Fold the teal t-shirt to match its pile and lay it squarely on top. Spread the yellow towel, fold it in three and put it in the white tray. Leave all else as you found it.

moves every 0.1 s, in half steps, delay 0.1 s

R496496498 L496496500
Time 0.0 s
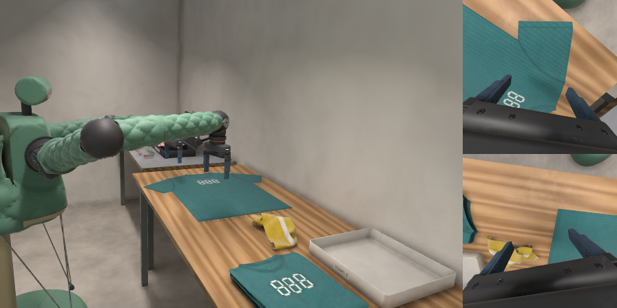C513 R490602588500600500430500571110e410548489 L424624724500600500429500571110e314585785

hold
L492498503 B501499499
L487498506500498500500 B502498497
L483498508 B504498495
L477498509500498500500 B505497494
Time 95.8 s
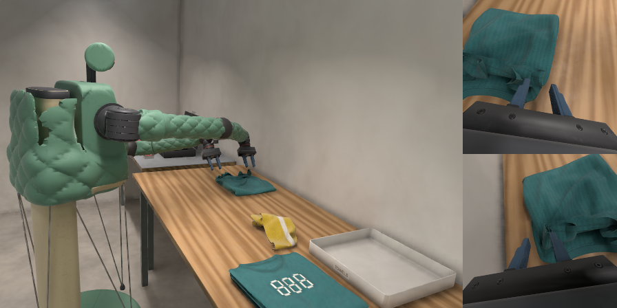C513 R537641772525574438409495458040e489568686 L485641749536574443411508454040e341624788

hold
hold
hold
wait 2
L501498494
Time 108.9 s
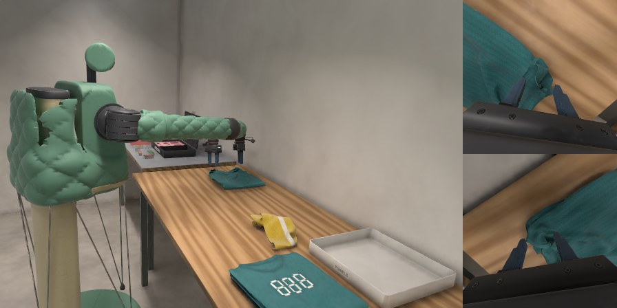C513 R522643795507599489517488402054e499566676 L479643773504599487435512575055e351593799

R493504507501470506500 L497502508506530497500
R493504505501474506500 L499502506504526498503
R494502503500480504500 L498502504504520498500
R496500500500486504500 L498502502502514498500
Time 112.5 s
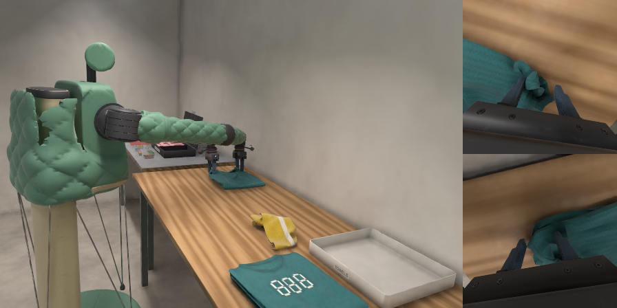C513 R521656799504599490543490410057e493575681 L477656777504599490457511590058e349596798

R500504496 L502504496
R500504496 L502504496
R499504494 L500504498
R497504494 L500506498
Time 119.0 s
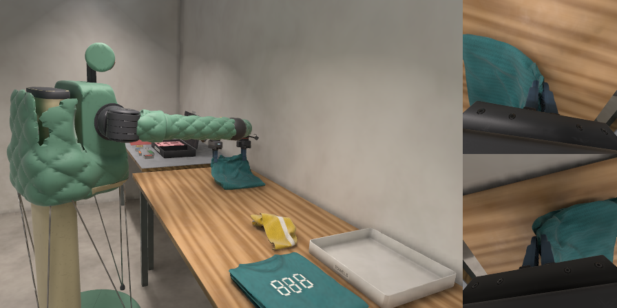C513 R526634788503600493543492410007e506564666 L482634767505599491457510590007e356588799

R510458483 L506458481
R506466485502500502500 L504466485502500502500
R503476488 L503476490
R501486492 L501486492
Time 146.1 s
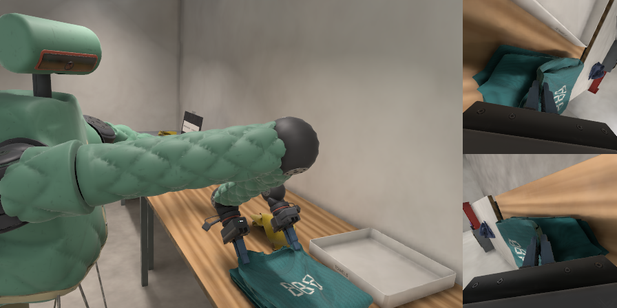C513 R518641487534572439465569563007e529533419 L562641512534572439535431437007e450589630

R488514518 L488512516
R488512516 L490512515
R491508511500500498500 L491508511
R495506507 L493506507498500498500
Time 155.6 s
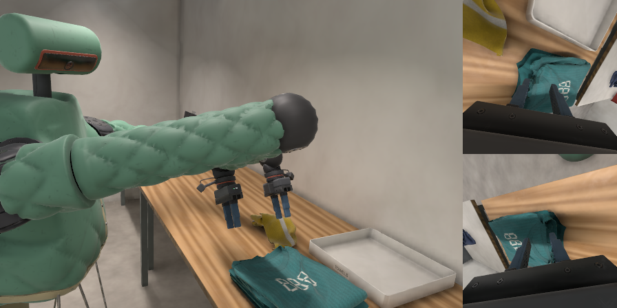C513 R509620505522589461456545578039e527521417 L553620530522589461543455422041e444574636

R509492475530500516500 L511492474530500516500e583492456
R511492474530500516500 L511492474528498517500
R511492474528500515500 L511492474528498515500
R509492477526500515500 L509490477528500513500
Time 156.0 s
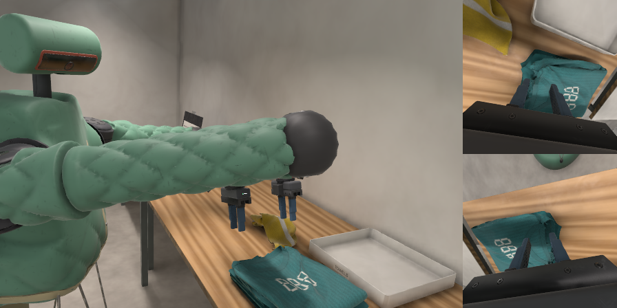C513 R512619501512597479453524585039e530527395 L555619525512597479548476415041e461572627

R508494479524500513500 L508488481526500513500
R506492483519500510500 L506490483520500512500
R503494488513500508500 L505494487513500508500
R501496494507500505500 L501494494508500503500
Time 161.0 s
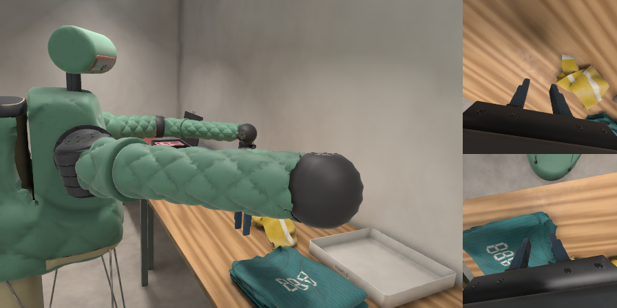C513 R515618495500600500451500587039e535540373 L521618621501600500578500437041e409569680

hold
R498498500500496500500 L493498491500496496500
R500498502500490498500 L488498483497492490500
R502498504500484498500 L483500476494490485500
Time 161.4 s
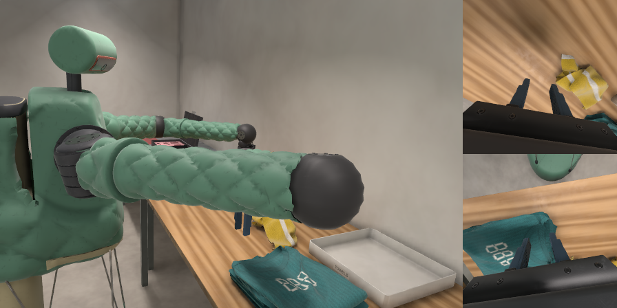C513 R515618495500600500449500586039e535540373 L520618619502600500579498439041e409569680

R505498505498480498500 L482502468494486481497
R507498509498478498500 L483506464491482479500
R510500513498476498503 L485508463491482475500
R510500517498474498500 L489510461491480473500
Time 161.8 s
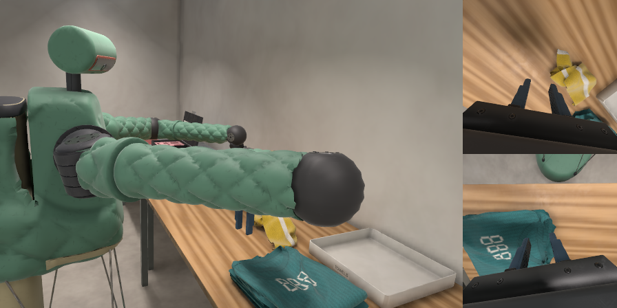C513 R516618497501600499436502577039e536540375 L517619612518598496584483449038e402572682

R510500517500474496500 L492510465491480475500
R513502521500472496500e516494530 L496510466491480475500
R515502522498474498500 L498510468491482475500
R515502526498474498500 L500514470491480473500
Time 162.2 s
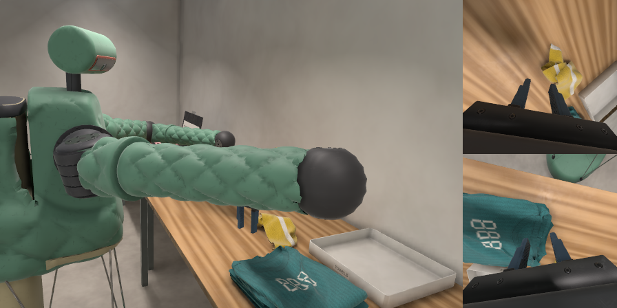C513 R519619500503600499424504565042e539539380 L516622606535594494586466462038e395577683

R516504528500474496503 L505514471491480473497
R518504530500474496500 L509514473491480473500
R516504530498474498500 L509514473491482475500
R516504530498474498500 L511516474491482475500
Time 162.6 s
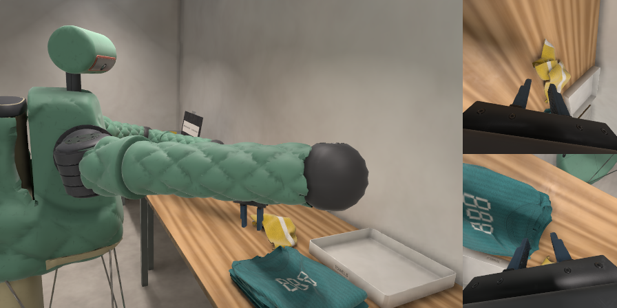C513 R523620508506600498411506546045e542539387 L518626599555583495581445480035e391583682

R518504532500474498500 L511516474491480475500
R518504534500474496500e517498540 L513516476491480473500
R520506536500474496500e516494546 L513516476493480473497
R519508540500472498500 L513518478495480474500e510556481
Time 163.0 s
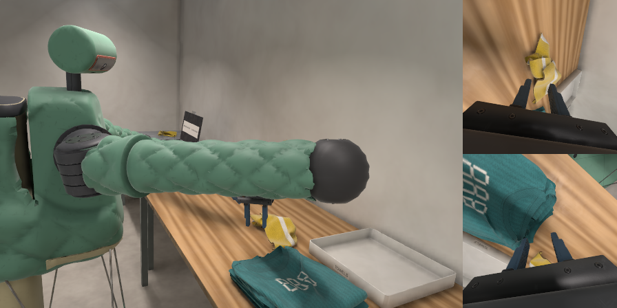C513 R527622514507600498405508530045e546538395 L521629594569573498572431493035e390593680

R521510542500470498504 L518518482497480474500e515558476
R522514550500468498500 L528518484501480474500
R523520556500468498504 L535524488503480473497
R523522558500470498500 L537524491503482475500
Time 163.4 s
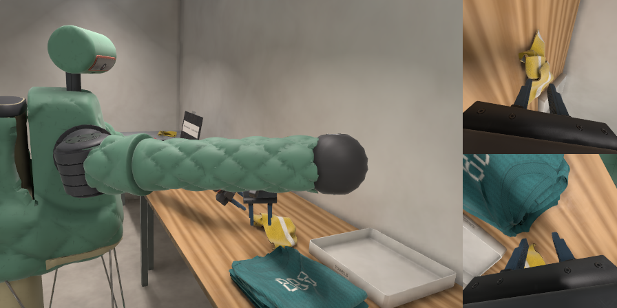C513 R533625526509600499401509504050e549538404 L526635590582556509556417506029e392605675

R521522554502472498500 L535522494504484479500
R513516543502478498500 L528516497502486484500
R510508531502484498500 L518512496503490488500
R504502516 L508504497
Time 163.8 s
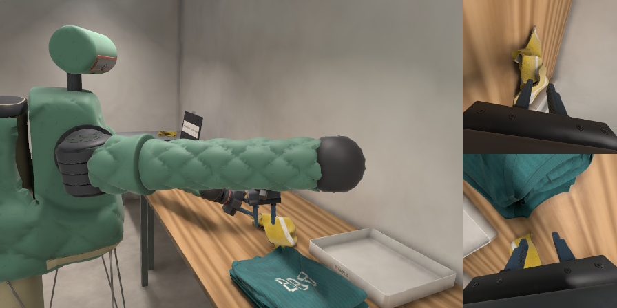C513 R537630537510599501402510485050e552540415 L534640589588544520543410510029e397618668

hold
R498498498 L500496500500500498500
hold
hold
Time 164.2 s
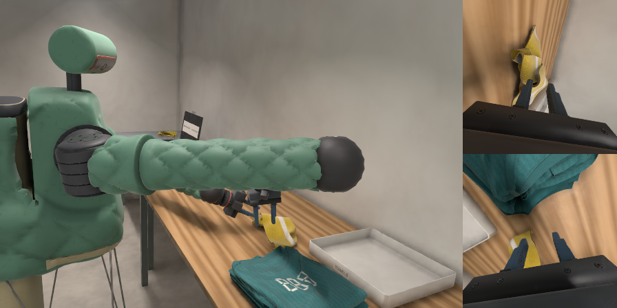C513 R537630538510599502402511484050e552541417 L534640589588542521541409510029e397620667

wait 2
R498496500 L498496500
R496496502 L498496502
L498496502
hold
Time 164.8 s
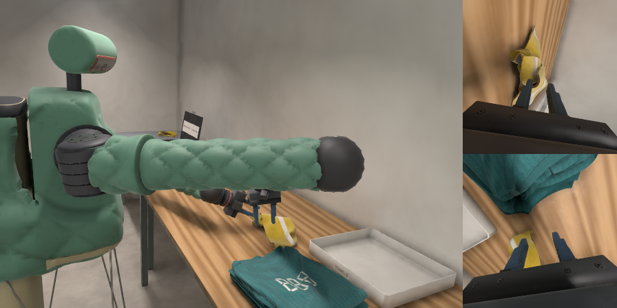C513 R537630538510599502402511484050e552541418 L534640590588542521541409510029e397620667

hold
L506500501
L513504505
L519506506
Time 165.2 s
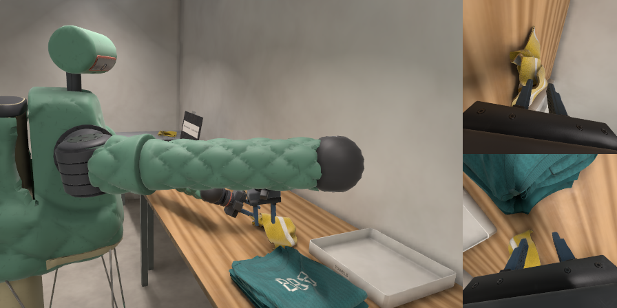C513 R537630538510599502402511484050e552541418 L535641590588542521541409510029e397620667

L521506508
L525504507
L525502505
L521500504e524496495
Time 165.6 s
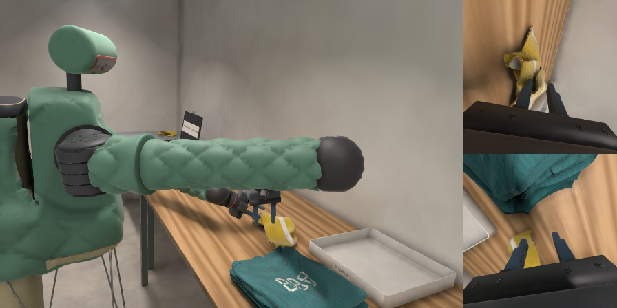C513 R537630538510599502402511484050e552541418 L540642592588542521541409510029e399620666

L517498504500500502495
L513498505
L508498501
hold
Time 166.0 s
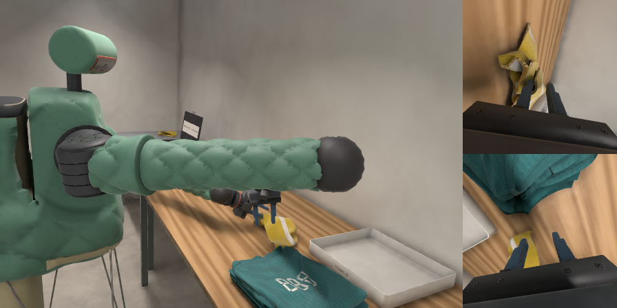C513 R537630538510599502402511484050e552541418 L544643593588543521542410510024e402619666

hold
L498498500502500498488
hold
L500498498500500500500
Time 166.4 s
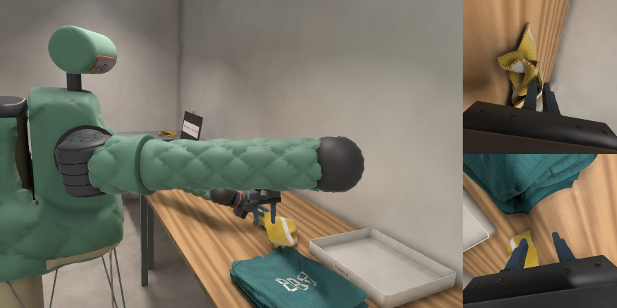C513 R537630538510599502402511484050e552541418 L545643593588542521541409510012e402620666

hold
L498496498500500500494
L498496498500500500494
hold
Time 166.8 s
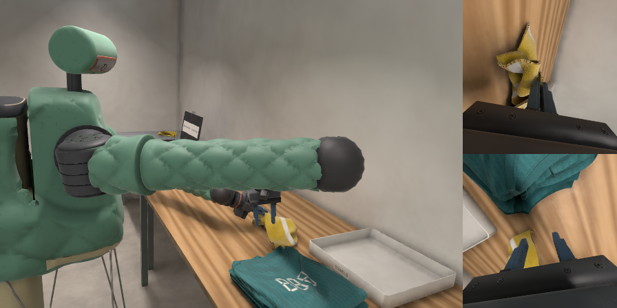C513 R537630538510599502402511484050e552541418 L545643593588542521541409510004e402620666

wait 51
L494492503500498500496
L491484507
L488478514500498502500
L484476520
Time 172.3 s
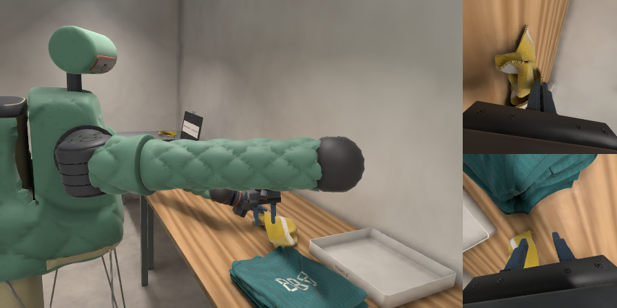C513 R537630538510599502402511484050e552541418 L544641594588543522541410510003e402619666

L481482525498498502500
L479488527498496504500
L477490529498496504500
L476492531498496504500
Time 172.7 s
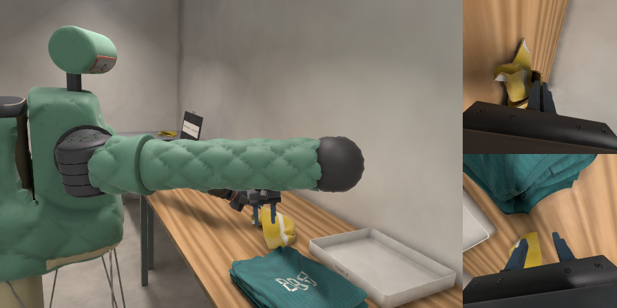C513 R537630538510599502402511484050e552541418 L540638599586545523543411511003e398615669

L474494533498496504500
L472494536498496504500
L474494533498496504500
L478496531498498504500e479478513
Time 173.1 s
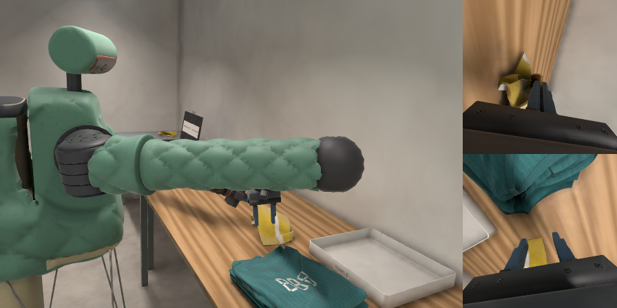C513 R537630538510599502402511484050e552541418 L534637608584548525546412514003e391612673

L483496524500498504500
L486496518
hold
hold
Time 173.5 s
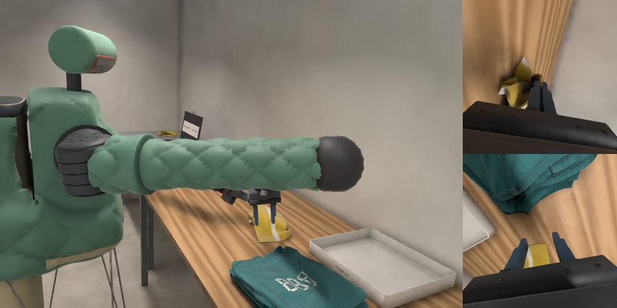C513 R537630538510599502402511484050e552541418 L531637613583550526547413515003e386608675

L500498498
hold
R498498500
R497502510
R497508525500500500497
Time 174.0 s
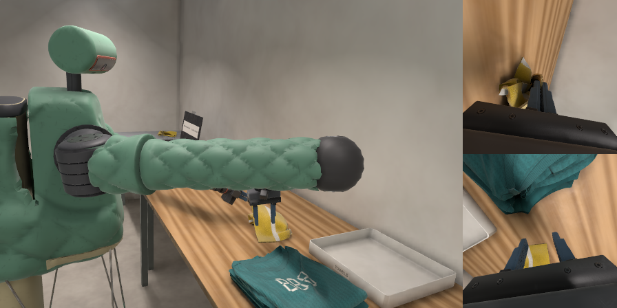C513 R537630539510599502402511484050e552541418 L531637613583550526547413515003e385608675

R495514541500502498500e509508557
R494520551
R493528555500502498497
R497534555502502498494
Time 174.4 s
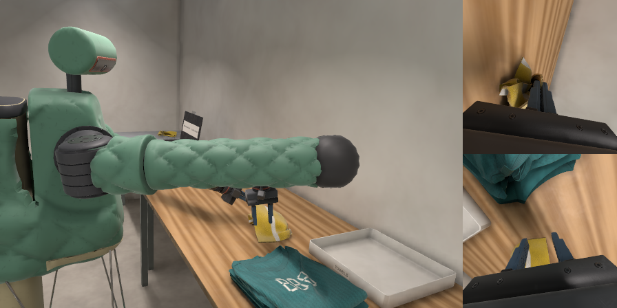C513 R536635549511599501402511485043e554542428 L531637613583550526547413515003e385608675

R498540549502502498500
R499542540502502498500
R502546534502502496500e502532552
R503548526e501528544
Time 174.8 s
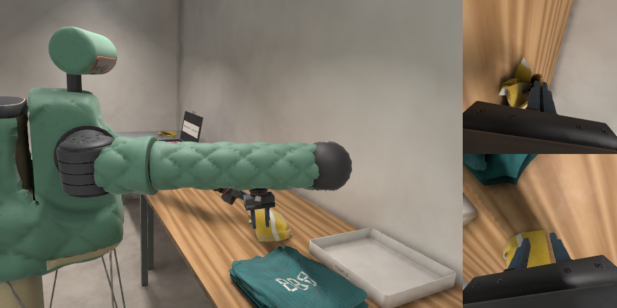C513 R536644559513599502402513487041e555548440 L531637613583550526547413515003e386608675

R504546520
R504546514500500500497
R503540506
R502528504
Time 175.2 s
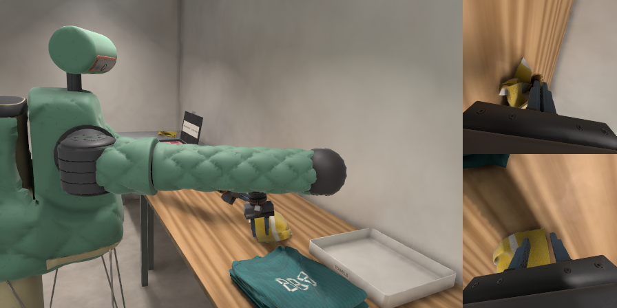C513 R537655564513599501402514487041e555554448 L531637613583550526547413515003e385608675

R500512500
hold
hold
hold
R500498498
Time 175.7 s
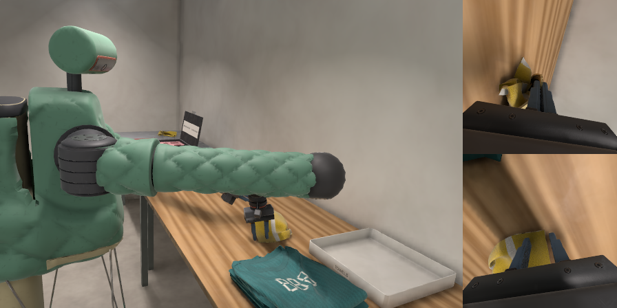C513 R537658564514599501402514487038e555557449 L531637613583550526547413515003e385608675

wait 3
R498498498
R500500498
R500502498
R500504498
R500504498
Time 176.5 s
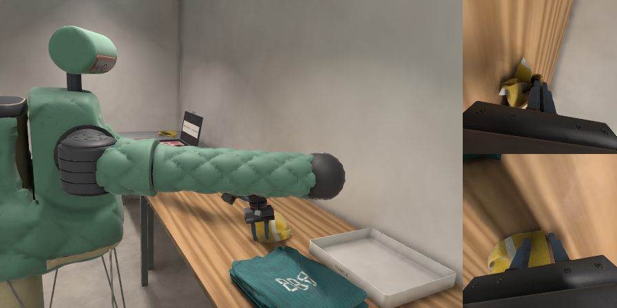C513 R538659564514599501402514487038e555557449 L531637613583550526547413515003e385608675

R500504498
R500504498
hold
R502504498500500500495
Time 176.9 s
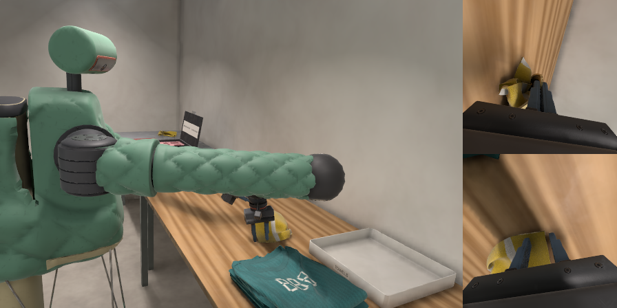C513 R538660564513599501402514487038e555558449 L531637613583550526547413515003e385608675

hold
R504502498502500498490
R506502497
R506502497500502498495
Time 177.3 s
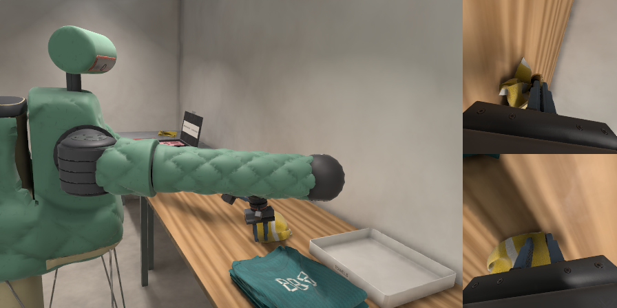C513 R538660564513599502402513486028e555558449 L531637613583550526547413515003e385608675

R506502497
R506500499500500500495
hold
R504500500502500498495
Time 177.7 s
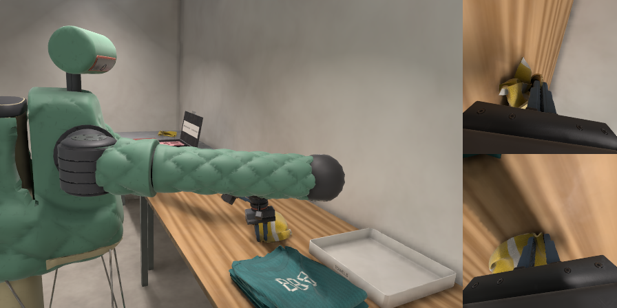C513 R539660565513599501402513487019e555558449 L531637613583550526547413515003e386608675

R504502498
R504500498500500500496
hold
R502502498500500500495
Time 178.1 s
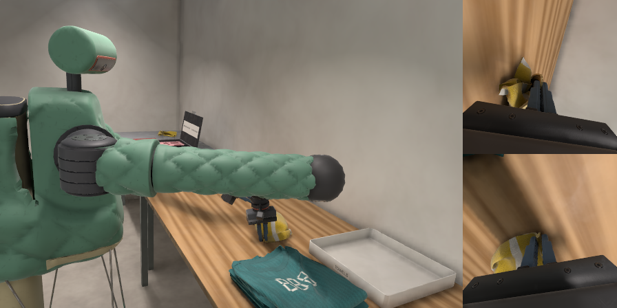C513 R540660565514599502402514487010e555558448 L531637613583550526547413515003e385608675

R504502498500500500495
R502502498
hold
hold
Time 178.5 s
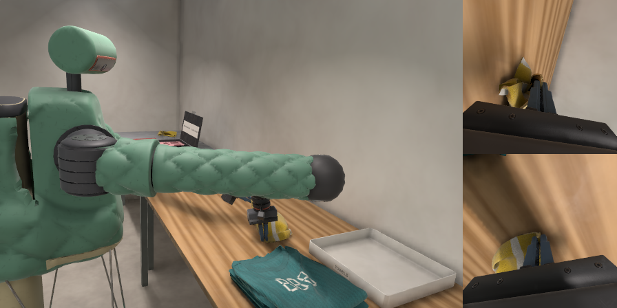C513 R541660565514599502402514487005e555558448 L531637613583550526547413515003e386608675

R500502498500500500490
hold
hold
R502492496502496496508 L498494500498502504500
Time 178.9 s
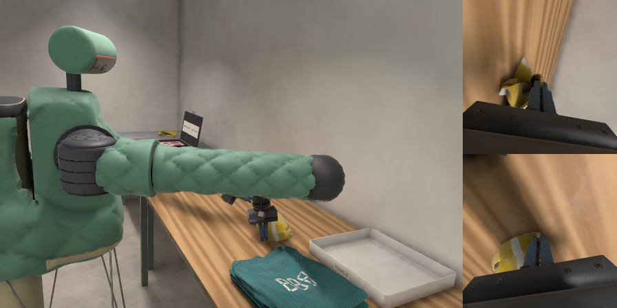C513 R541660565514599501402514487004e555558449 L531637613583550526547413515003e386608675

R503478494503492490490 L498490502497506506500
R505460493504486485500 L498482504497508508500
R507442495504484481500 L497474504497508512500
R512428497506486479500e499458492 L497466504497502512500
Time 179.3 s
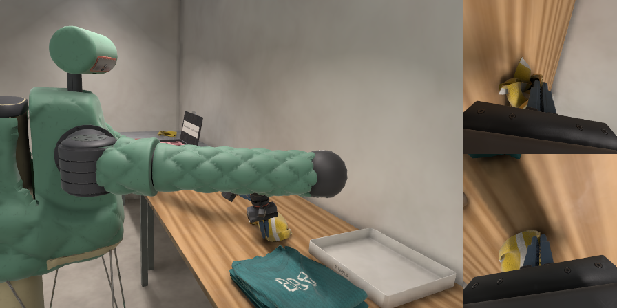C513 R542654564521598505405522480004e555555447 L531635614581554522553416514003e385604677

R516420498505490477500e498450496 L501458508497496510500
R520410502505492477500e497450494 L503450510497494510500
R521408506507492477500e496452497 L505444509497492510500
R523406507507492477500e495450493 L507440507497492510500
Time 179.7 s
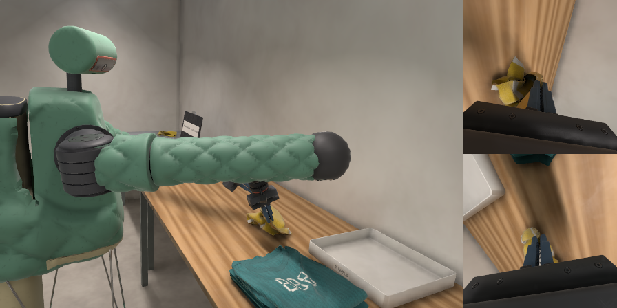C513 R546636565537592511411538474004e555543444 L531625617576561522559421517003e387598679

R523406505507492477500e493452493 L507436507497492510500
R523406507506494479500e493454495 L509430507497492508500
R523410507506494481500e493460493 L511430505499494506500
R523408509506494483500e491460495 L511428507500494504500
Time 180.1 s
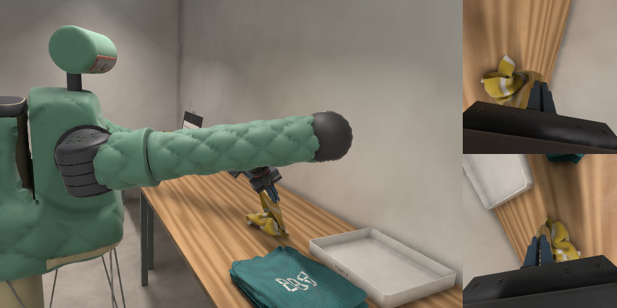C513 R550619566548586517419551472004e553531441 L533614618571566525562425522003e393592680

R523410509506496485500e491462495 L513424506500494502500
R523410509506496487500e491466495 L515418506500494500500
R524410511506494487500e491468493 L515416506500494500500
R526408511506494485500e491468493 L517414506500494500500
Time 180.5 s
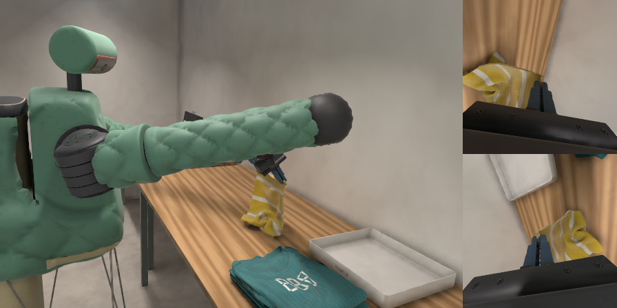C513 R557597569557578524427562472004e551521438 L536596621569567528562426525003e400585680

R528410511504494485500e492470497 L519414508500494500500
R530412512504494485500e492472497 L519414510500494500500
R530414512506496487500e492476499 L521414509
R530414514506496487500e492478499 L524416511502496498500
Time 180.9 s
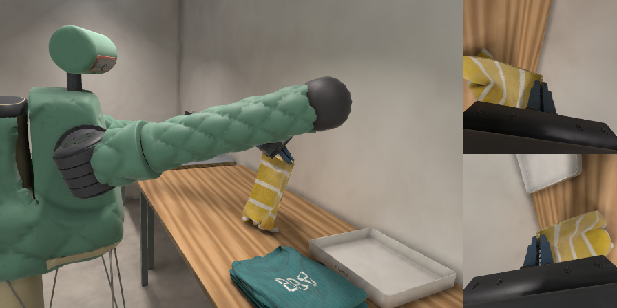C513 R563578573564571529435570471004e548513435 L541577623567567530561426528003e407577679

R532414514506496487500e492478503 L524418511502496498500
R536416514505498489500e493480507 L528418513502496496500
R538418514503500492500e493480511 L534418514503498494500
R540420517503500494500e494482515 L538420515503500494500
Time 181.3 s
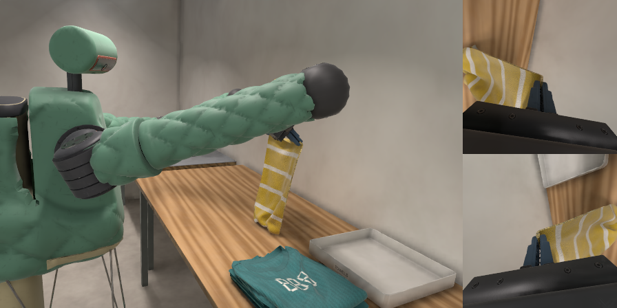C513 R571561576568565532441576472004e546506434 L547560627568566533559424528003e414570678

R541420519505500493500 L540422517503500494500
R543420521505500491500 L545420521503500492500
R545424519503500492500 L547422520503500492500
R542430517503500492500e497490525 L545428519503500494500e538472483
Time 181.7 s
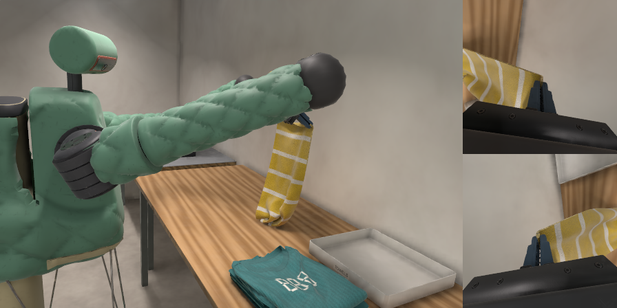C513 R580544581571561534444579474004e544501436 L556544631571561534556421526003e421563676

R538436515503500494500e497490525 L540436517503500494500e534474484
R530450512503500496500e499496524 L532448512503498494500
R521464509503500496500 L521462509
R510480503 L510480503
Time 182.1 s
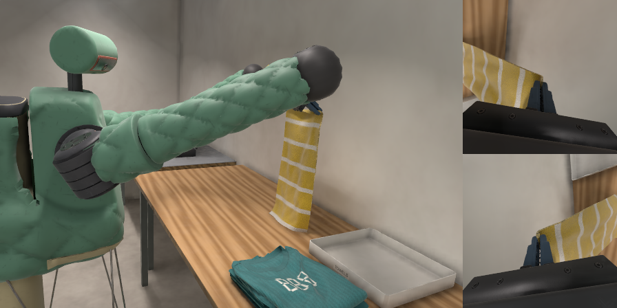C513 R588533585573558535447581475004e542497439 L565532635573558535553419525003e427556673

L504490500500500498500
hold
L498496496
hold
